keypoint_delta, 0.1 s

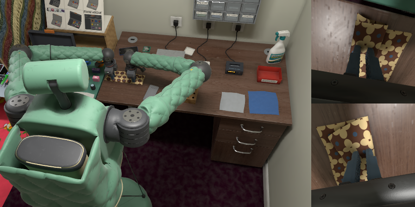R -220 1480 1285, 0 100 1, -18 1 -98, 12. L -367 1481 1316, 0 100 0, 19 0 98, 12. Base. Camera 1673, -4 81 59, 100 5 0

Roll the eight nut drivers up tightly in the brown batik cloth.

R500500500 L500501500 B500500500
